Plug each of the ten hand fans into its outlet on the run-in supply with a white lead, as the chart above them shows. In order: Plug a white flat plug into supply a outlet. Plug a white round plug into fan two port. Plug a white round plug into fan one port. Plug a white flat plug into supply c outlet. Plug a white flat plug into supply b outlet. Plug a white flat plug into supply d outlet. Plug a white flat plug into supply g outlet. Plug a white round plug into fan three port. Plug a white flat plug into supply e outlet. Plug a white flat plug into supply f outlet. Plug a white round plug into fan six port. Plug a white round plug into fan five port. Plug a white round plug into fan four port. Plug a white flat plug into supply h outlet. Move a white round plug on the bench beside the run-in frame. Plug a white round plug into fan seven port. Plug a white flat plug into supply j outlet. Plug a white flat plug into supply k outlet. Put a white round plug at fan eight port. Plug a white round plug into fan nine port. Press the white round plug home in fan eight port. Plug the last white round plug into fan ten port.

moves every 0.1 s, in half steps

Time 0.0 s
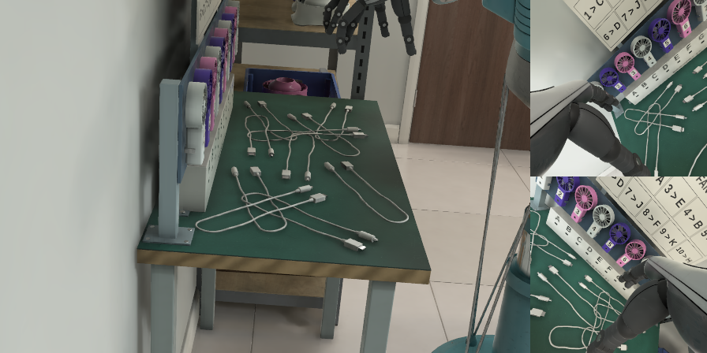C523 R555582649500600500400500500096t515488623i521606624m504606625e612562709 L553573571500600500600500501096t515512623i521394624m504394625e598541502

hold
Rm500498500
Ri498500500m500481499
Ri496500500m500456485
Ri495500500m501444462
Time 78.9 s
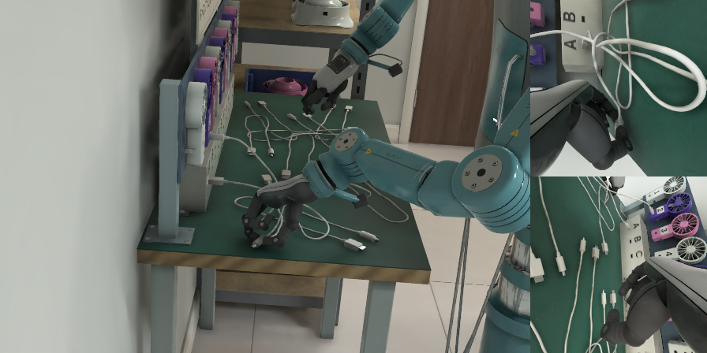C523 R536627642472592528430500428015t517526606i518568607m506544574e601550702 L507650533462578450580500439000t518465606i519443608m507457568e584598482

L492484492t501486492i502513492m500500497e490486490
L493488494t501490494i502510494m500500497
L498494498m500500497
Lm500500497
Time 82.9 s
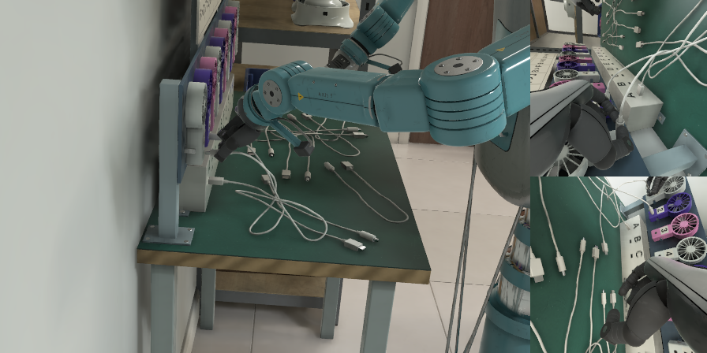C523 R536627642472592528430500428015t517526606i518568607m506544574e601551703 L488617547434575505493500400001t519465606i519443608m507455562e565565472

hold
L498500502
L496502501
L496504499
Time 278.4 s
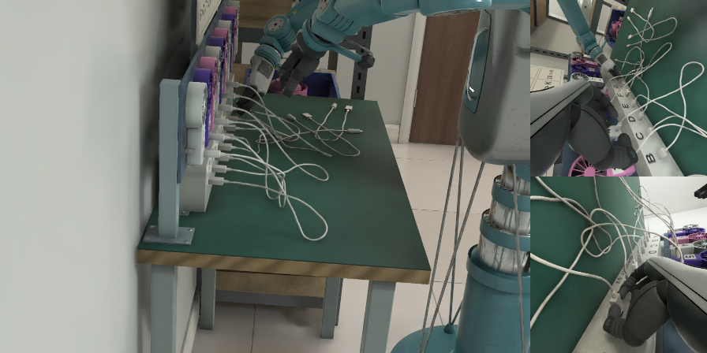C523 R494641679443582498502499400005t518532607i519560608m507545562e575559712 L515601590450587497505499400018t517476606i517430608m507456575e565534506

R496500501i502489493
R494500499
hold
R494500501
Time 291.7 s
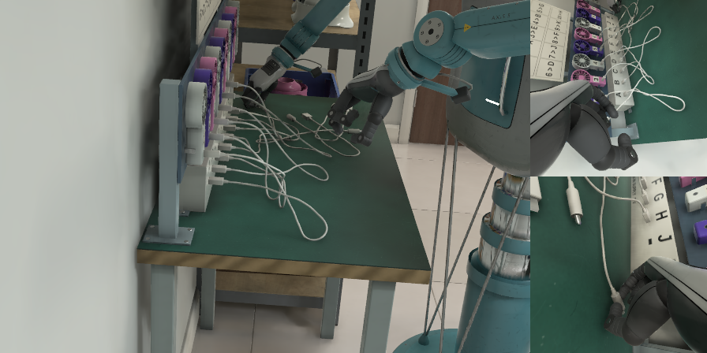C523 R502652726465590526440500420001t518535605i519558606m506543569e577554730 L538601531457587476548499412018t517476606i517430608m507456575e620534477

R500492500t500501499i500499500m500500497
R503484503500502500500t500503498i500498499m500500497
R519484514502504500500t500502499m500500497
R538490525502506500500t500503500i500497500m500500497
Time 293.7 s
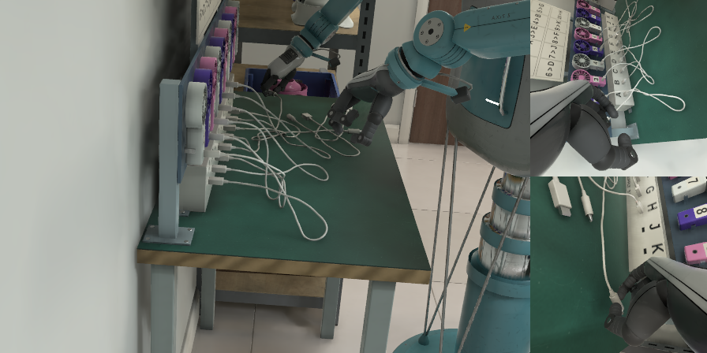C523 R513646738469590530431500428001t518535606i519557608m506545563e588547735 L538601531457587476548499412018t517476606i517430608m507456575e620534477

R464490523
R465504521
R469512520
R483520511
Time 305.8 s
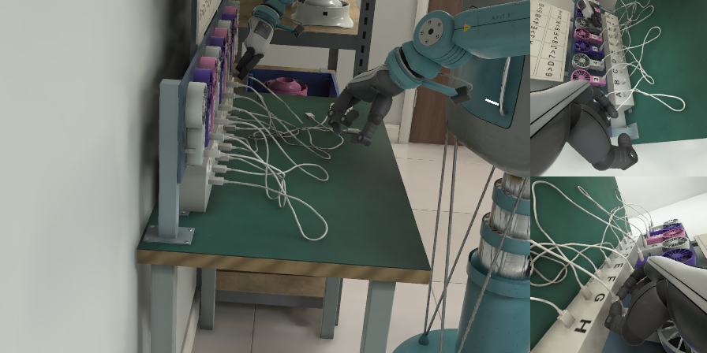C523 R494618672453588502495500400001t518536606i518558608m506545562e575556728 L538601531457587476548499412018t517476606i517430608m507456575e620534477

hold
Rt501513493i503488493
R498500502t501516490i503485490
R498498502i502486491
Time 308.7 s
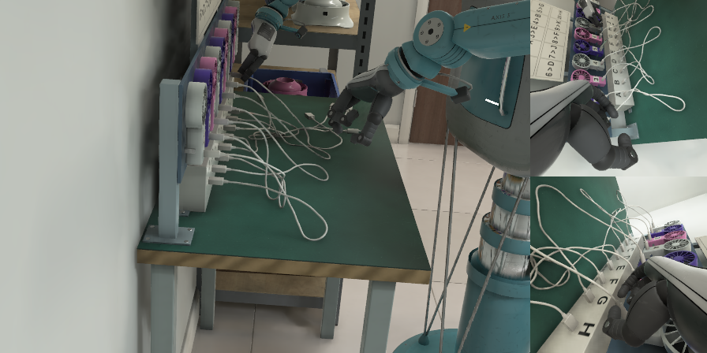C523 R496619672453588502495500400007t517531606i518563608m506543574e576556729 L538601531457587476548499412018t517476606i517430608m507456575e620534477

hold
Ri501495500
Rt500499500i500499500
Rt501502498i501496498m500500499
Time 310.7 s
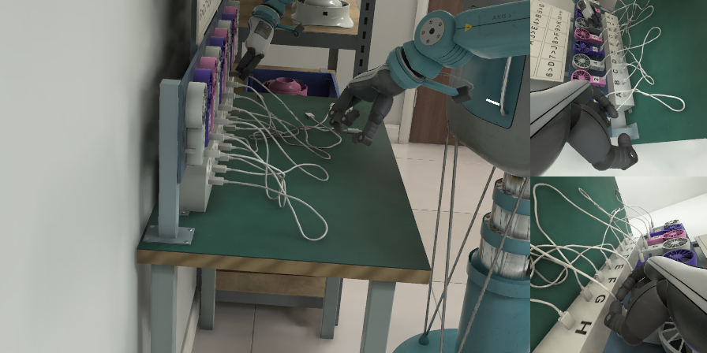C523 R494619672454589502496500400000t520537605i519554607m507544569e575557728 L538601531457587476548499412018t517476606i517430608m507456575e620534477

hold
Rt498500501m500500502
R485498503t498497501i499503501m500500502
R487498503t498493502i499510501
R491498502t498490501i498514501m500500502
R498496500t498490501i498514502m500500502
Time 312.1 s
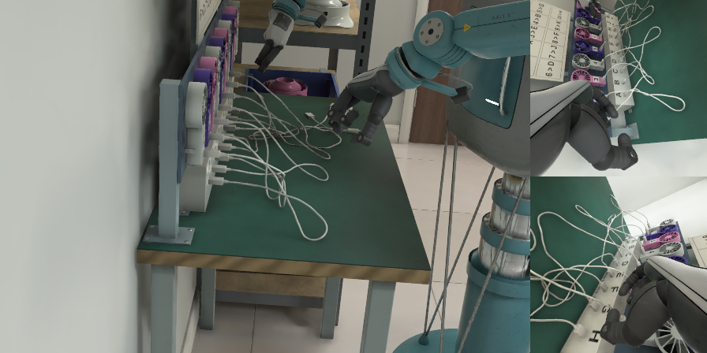C523 R507614674461592506484500401015t517526607i517568608m507544574e583547733 L538601531457587476548499412018t517476606i517430608m507456575e620534477

R543516528496530483500
R542518534497532485500
R541520536497534487500
R541522538496534491500
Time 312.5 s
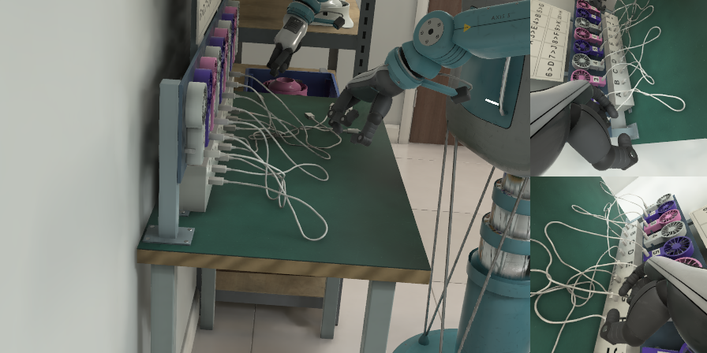C523 R516618680472595511464500407015t517526607i517568608m507544574e589541736 L538601531457587476548499412018t517476606i517430608m507456575e620534477

R538524541497536493500
R538526543499536496500
R536526543500536500500
R536526543502536502500
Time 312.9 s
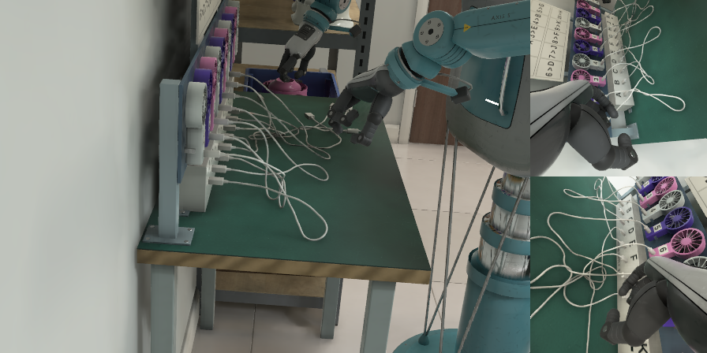C523 R525624690480597516439501421015t517526607i517568608m507544574e594534737 L538601531457587476548499412018t517476606i517430608m507456575e620534477

R534528542505534505500
R532530542507534506500
R528530539508534508500
R527532537512534511500
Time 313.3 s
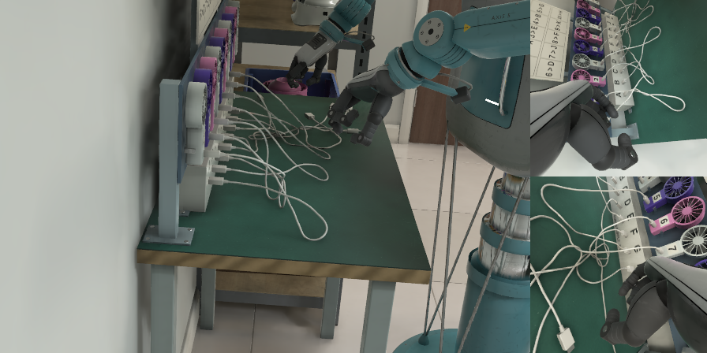C523 R532630699481595525421501439015t517526607i517568608m507544574e601536738 L538601531457587476548499412018t517476606i517430608m507456575e620534477

R523534534516532512500
R522534529518530510500
R517536524520528511500
R514534519520524511500
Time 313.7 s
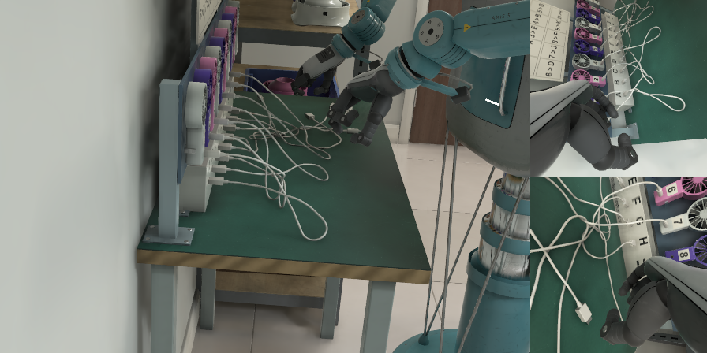C523 R537637706481589541409500458015t517526607i517568608m507544574e598541738 L538601531457587476548499412018t517476606i517430608m507456575e620534477

R510526512519518508500
R507518508514512503500
R503510503508506502500
hold
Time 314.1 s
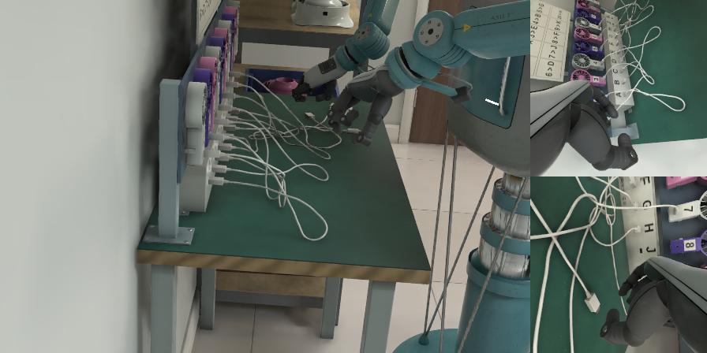C523 R538641709482584551406500467015t517526607i517568608m507544574e592546737 L538601531457587476548499412018t517476606i517430608m507456575e620534477

hold
hold
R500510500
R500522500
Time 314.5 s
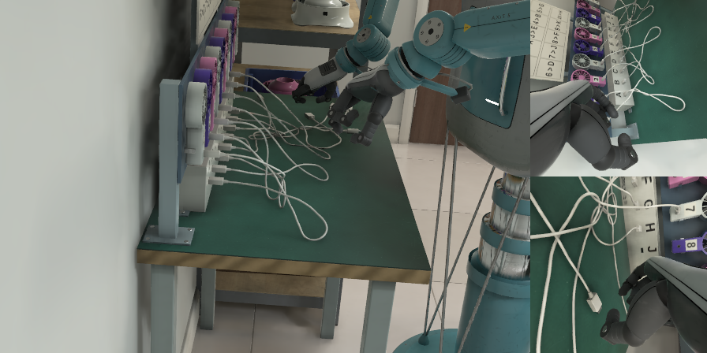C523 R538642709482584552406500467015t517526607i517568608m507544574e591546736 L538601531457587476548499412018t517476606i517430608m507456575e620534477

R500534500498500500500
R500540500
R500536500
R500528500
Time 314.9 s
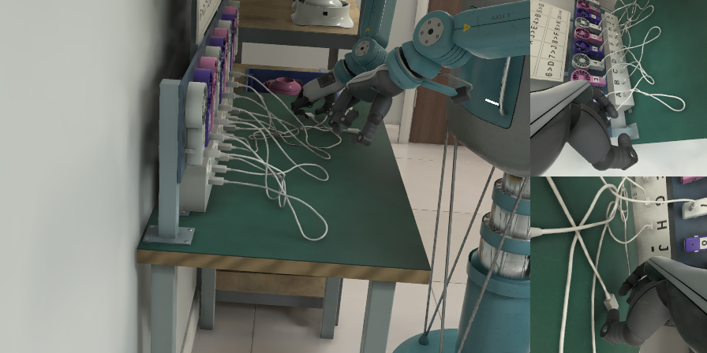C523 R538650709482584551406500467015t517526607i517568608m507544574e586550734 L538601531457587476548499412018t517476606i517430608m507456575e620534477

R500518500
R500512500
hold
R502504500500500498500
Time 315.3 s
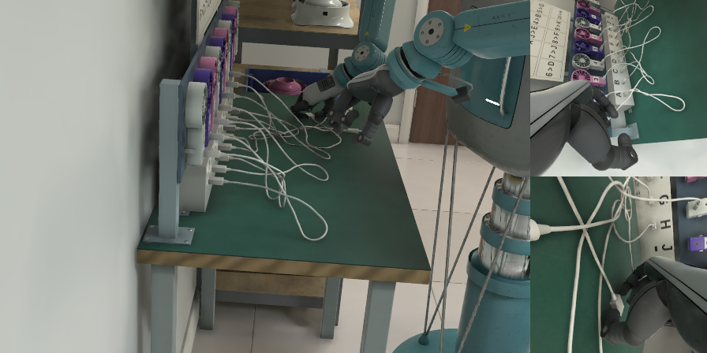C523 R538652709482584551406500467015t517526606i517568607m507544574e585552734 L538601531457587476548499412018t517476606i517430608m507456575e620534477

Rt500502500i500497500
Rt501504500i501495500
hold
Rt501504500i501495500
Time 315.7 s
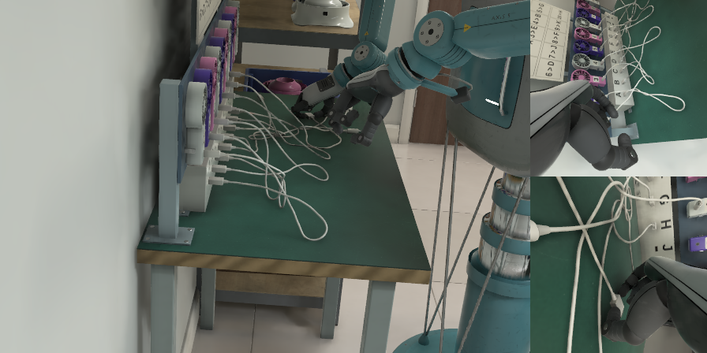C523 R538652709482584551406500467010t517529606i518564607m507544574e585552734 L538601531457587476548499412018t517476606i517430608m507456575e620534477

Ri500496500
Rt500502500i500496500
Rt500502500i500496501
Rt500503500i500496501
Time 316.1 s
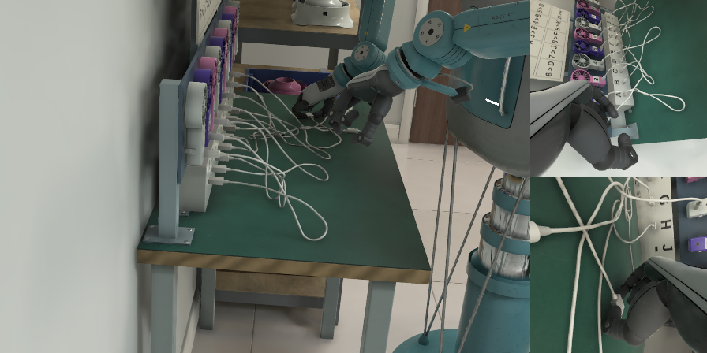C523 R538652708482584551406500467006t517531606i518561608m507544574e585552734 L538601531457587476548499412018t517476606i517430608m507456575e620534477

R502504502t501506497i501494497m500500499
Rt502514492i503487492m500500497
R503502503t503520488i504481487
R504492501m500500497
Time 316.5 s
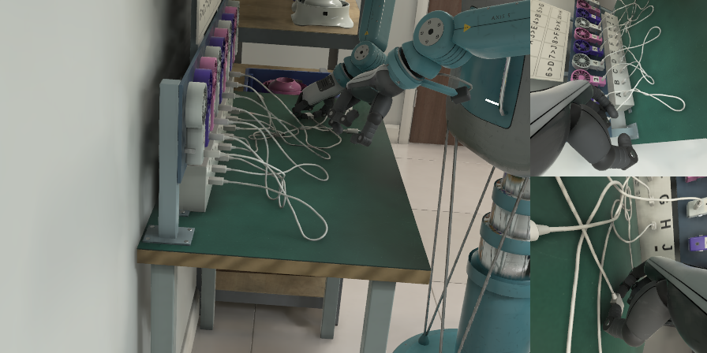C523 R538652709482584551406500467004t518533606i519560607m507544571e585552734 L538601531457587476548499412018t517476606i517430608m507456575e620534477

R502482500t502522487i503479487m500500497
R496470499500496500500t502520488i503480488m500500497
R492466498498490500500t502517491i503483491m500500497
R484468497498480500500t501513493i502487493m500500497
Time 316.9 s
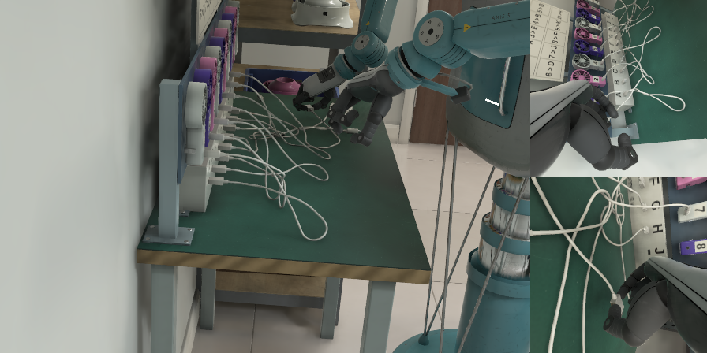C523 R538646709481584550407500464004t518533607i518560608m507544568e589548736 L538601531457587476548499412018t517476606i517430608m507456575e620534477

R477474495496470499500t501510494i502490494m500500497
R475476494497464497500m500500497
R473476494497464497500t501511494i502489493m500500497e533482509 Le502500500
R471478492496464499500t501514493i503487492m500501498
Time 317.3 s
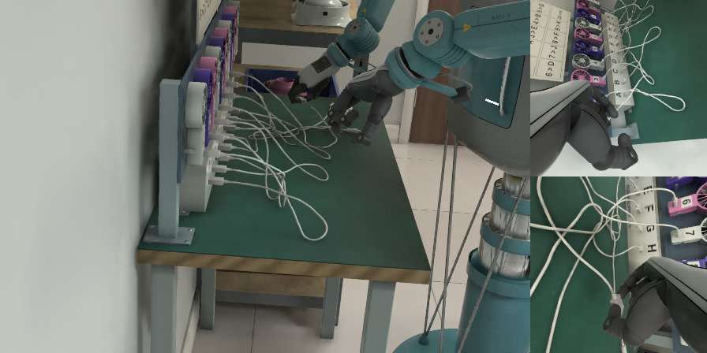C523 R531640707470586541420501440004t518532607i518560608m507544564e595543738 L538601531457587476548499412018t517476606i517430608m507456575e620534477

R470482489496462499500t501516491i503485491
R468488487498462500500t502518490i503483489m500501499
R465494484500462500500t502520488i502481487
R462496479500462500500t503522486i503479485
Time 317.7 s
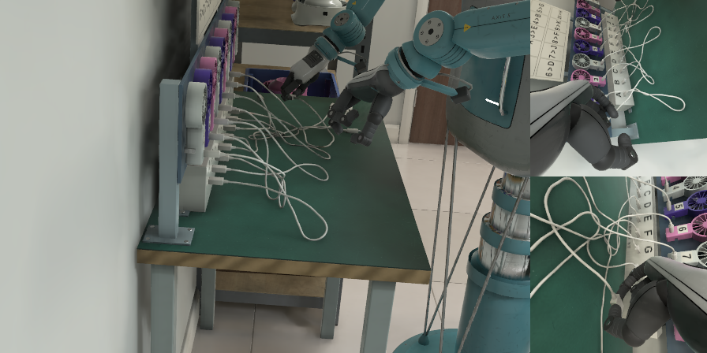C523 R524638703460586531440500420005t518533607i519560608m507545563e596543738 L538601531457587476548499412018t517476606i517430608m507456575e620534477

R460496479500462500500
R460496479500462500500t503522486
R457500480500464502500
R453506481500464502500
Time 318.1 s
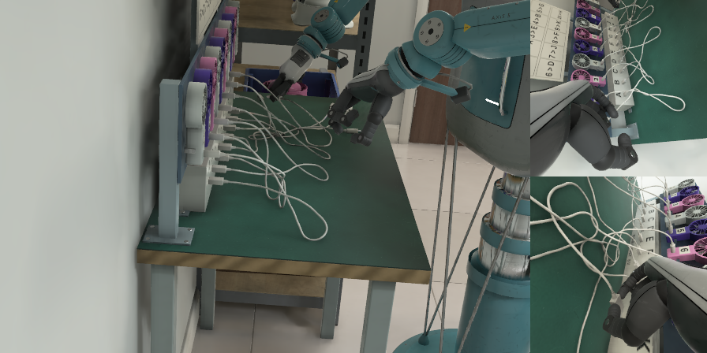C523 R515638698452586518464500407005t519533607i518560608m507545563e590545736 L538601531457587476548499412018t517476606i517430608m507456575e620534477

R447510482502464502500
R444514484501464504500e455534480
R444514486501466504500e456540476
R451512489501472504500e462538477
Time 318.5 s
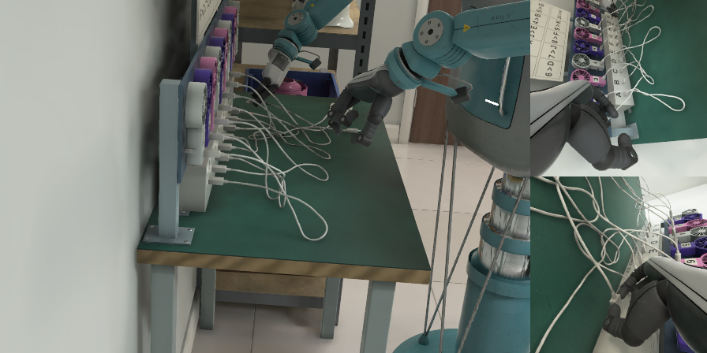C523 R502641694447585506489500401005t519533607i518560608m507545563e581552732 L538601531457587476548499412018t517476606i517430608m507456575e620535477

R457508493500482502500
R464504496500492502500
R473500500t501519488i504482488
R487500501t500515491i503486491m500501498
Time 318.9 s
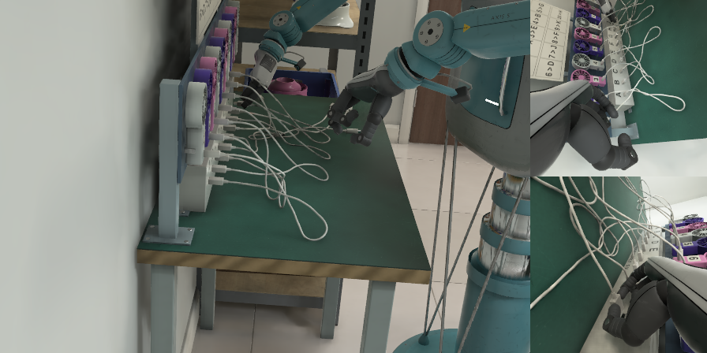C523 R496641694446584503495500400005t519533607i518560608m507545563e576556728 L538601531457587476548499412018t517476606i517430608m507456575e620534477

Rt499511494i502489494
Rt500510494i502490494m500500499
Rt500510495m500500501
hold
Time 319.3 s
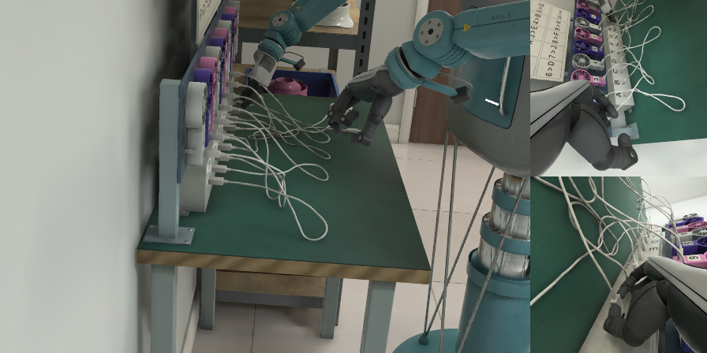C523 R496641693446584503495500400005t518533607i518560608m507546561e575556728 L538601531457587476548499412018t517476606i517430608m507456575e620534477

hold
hold
R498498502498496498500
R495498503497494497500
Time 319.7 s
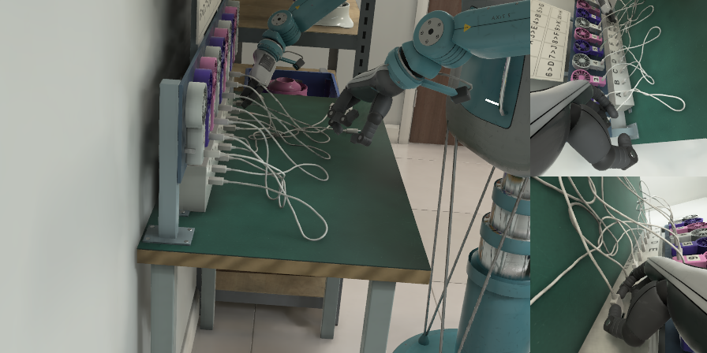C523 R495641694446584501497499400005t518533607i519560608m507546562e575557728 L538601531457587476548499412018t517476606i517430608m507456575e620534477

R491500504
R491502504
R494500499
R495500497
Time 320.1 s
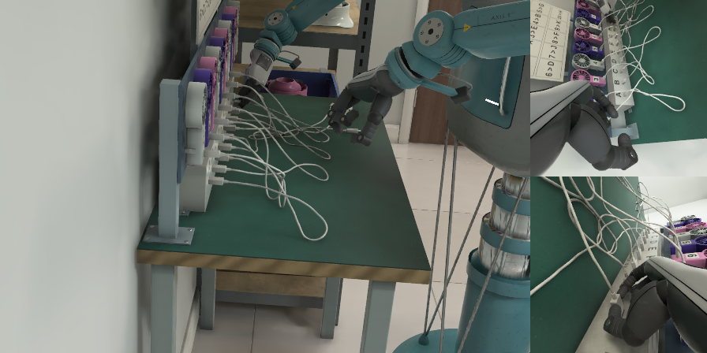C523 R494641694447585500498499400005t518533607i519560608m507546562e574558727 L538601531457587476548499412018t517476606i517430608m507456575e620534477

R494500501
R491500504
R487498501t501512494i502487493m500499501
R484498500t501514492i502485491
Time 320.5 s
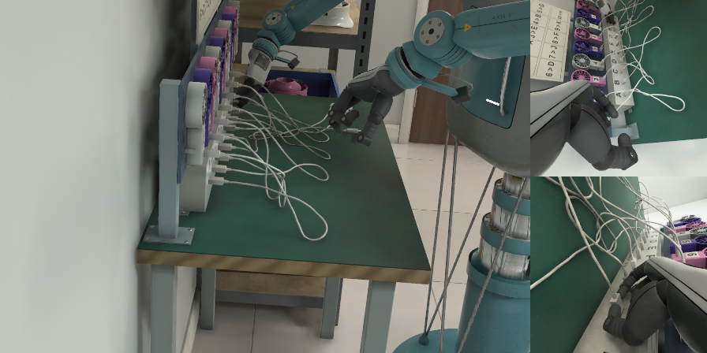C523 R493641694447585500498499400005t519533606i519560608m507545563e573558726 L538601531457587476548499412018t517476606i517430608m507456575e620534477

R483500502t501517491i502483490
R483500504t501519489i502482488
R479500502t501521488i501480487
R477498501i502479486
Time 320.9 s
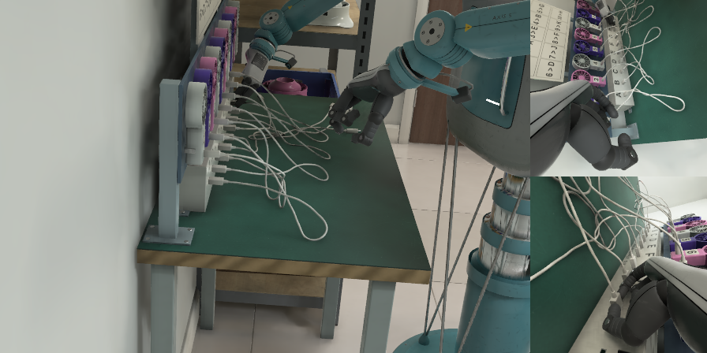C523 R491641694447585500498498400005t519533606i519560608m507545563e572559725 L538601531457587476548499412018t517476606i517430608m507456575e620534477

R481500504t501522487
R485498505
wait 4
Rt500512494i502488494
R487498503t500501500i500499500
